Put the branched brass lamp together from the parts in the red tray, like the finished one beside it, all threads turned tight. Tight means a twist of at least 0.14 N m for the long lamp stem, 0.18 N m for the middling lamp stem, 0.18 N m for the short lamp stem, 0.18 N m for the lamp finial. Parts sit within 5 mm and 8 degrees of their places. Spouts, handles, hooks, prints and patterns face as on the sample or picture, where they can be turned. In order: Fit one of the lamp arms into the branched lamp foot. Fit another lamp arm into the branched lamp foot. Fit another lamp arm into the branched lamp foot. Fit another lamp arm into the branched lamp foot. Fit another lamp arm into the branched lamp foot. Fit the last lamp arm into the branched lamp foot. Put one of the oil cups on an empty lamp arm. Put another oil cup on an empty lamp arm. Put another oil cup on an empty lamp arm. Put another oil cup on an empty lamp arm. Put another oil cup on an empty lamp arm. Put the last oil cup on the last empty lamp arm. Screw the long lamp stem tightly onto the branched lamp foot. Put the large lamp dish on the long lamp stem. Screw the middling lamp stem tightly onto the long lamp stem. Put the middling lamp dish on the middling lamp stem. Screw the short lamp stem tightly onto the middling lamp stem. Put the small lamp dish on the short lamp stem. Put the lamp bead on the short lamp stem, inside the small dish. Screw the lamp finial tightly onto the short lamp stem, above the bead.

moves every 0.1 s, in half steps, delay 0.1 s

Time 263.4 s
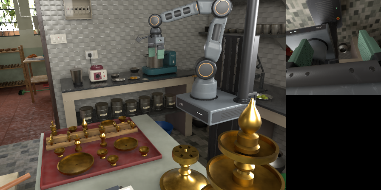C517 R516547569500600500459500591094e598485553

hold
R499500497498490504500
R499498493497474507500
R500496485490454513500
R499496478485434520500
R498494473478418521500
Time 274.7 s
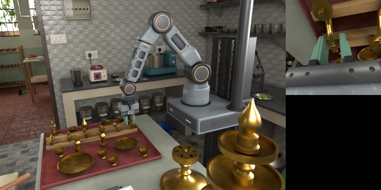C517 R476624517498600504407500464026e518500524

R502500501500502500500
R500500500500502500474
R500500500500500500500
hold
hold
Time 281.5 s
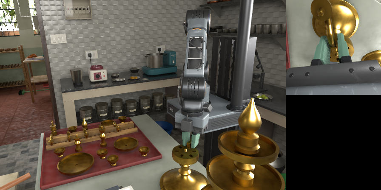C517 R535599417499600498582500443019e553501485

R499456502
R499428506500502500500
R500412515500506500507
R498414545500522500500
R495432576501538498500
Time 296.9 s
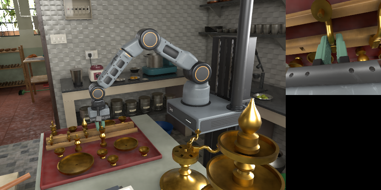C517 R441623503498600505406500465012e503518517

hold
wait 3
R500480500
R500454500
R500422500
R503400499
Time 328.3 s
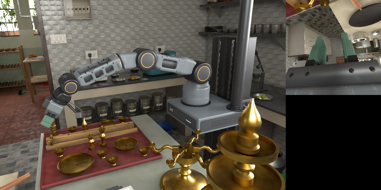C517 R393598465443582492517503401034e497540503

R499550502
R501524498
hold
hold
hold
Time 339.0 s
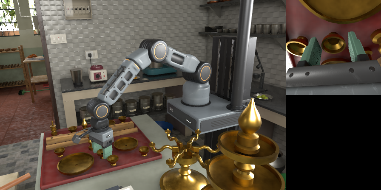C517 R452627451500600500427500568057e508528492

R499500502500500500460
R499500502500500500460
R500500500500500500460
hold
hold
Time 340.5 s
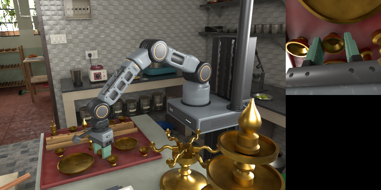C517 R453626451500600500427500568043e508529492

R512424488
R526406476
R543398460501502498500
R560404447
R570416434501502498500
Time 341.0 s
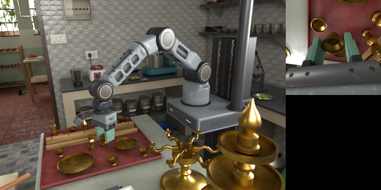C517 R460603445500600500427500569043e516517493

R577426428502504496500
R583436424500504496500
R583442423499504497500
R586448422499504497500
R587452420
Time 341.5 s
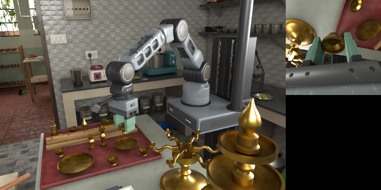C517 R482585425502600500430502571043e529509489

R583468424500502496500
R575486432500504496500
R547512457
R518528484
R503524499
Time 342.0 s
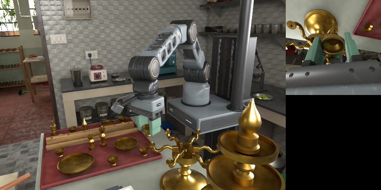C517 R501581409505600500431503573043e537511482

hold
hold
hold
hold
hold
R505508509
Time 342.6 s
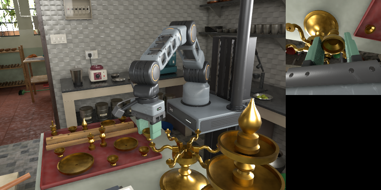C517 R501583409505600500431504573043e537511481

R509516515
R509512510
hold
hold
hold
hold
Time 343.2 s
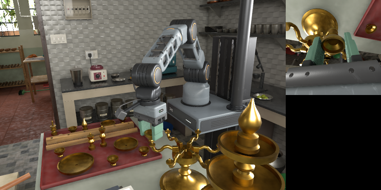C517 R502586411505600500431504573043e538510482

R500504500499500502500
R500508500
R500508500
R500508500
R500508500498500499500
R502508501
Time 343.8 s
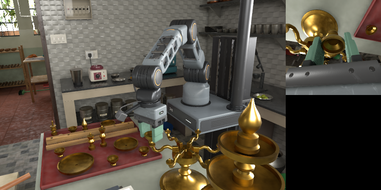C517 R502587411504600499431503573043e538510482

R501508503
R499508502
hold
hold
R500500500
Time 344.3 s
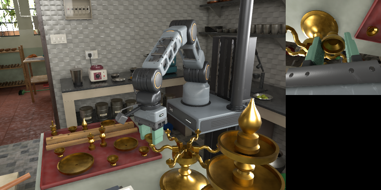C517 R502589411504600499431504573043e538510482

hold
R500500500500500500510
hold
hold
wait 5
R500480500
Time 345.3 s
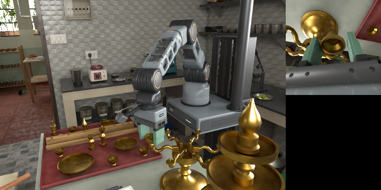C517 R502590411504600499431504573053e538510482

R500456500
R500428504
R498408514500502500504
R491408542501504503500
R484424574500506504500
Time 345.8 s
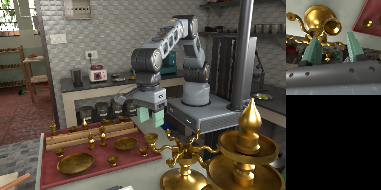C517 R502573413504600498432504573053e539506485

R473460597498506504500
R462494610498508504500
R445514607499508506500
R434518602499508506500
R427518599499510506500
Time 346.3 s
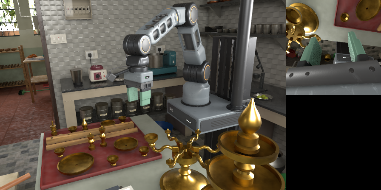C517 R491567440499600497437502578057e542494503

R424518596499510506500
R420518594498508506500
R417518591498508506500
R416518590499508506500
R415518587499508506500
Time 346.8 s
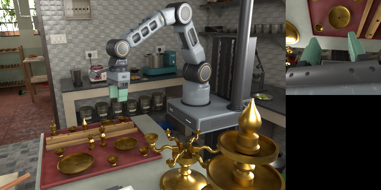C517 R469572465494600495444501583057e537492512

R413518587498510506500
R411518586498510506500
R410520583498508506500
R409520581498508506500
R405518579499510506500
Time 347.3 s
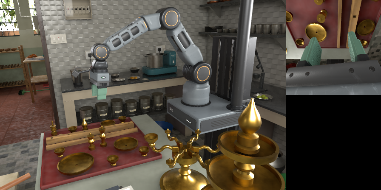C517 R444577488489599493450500587057e526496518

R400518575499510506500
R394518563497508507500
R392522554497508507500
R398544539498508506500
R412572523498506506500
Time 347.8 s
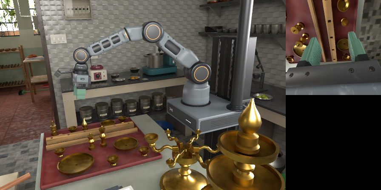C517 R417582505483598492458500591057e508510523

R436598512498504504500
R461612505
R480612500499502502500
R490600498
R496574498
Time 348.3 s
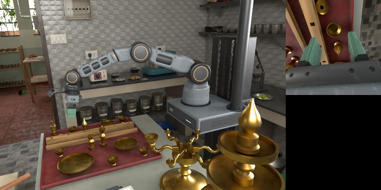C517 R404611508481598492461500592057e493536524

R501548498
R501522498
R501508498
hold
hold
R500520500
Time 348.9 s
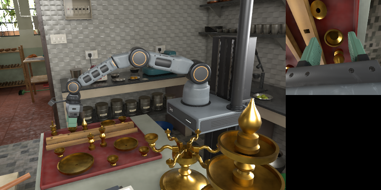C517 R404618508481598491461500592057e492539523

R498538499
R498542499
R498532499
R500518500
hold
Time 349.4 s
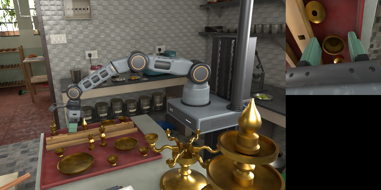C517 R403626508481598491461500592057e490545523

hold
R502500501500500500460
R500500500500500500460
R500500500500500500460
hold
R500500500500500500460
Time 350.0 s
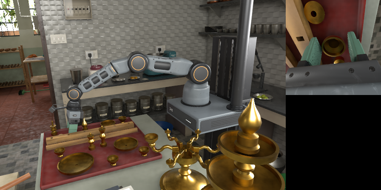C517 R403626508481598491461500592051e490545523

R500500500500500500460
R500500500500500500490
R500500500500500500490
R500500500500500500490
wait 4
R500478500
R501454498
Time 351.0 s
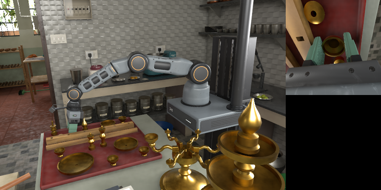C517 R403626508481598492461500592041e490545523

R504424491
R509408480
R519406451500498500500
R532418425
R549444410498496499500
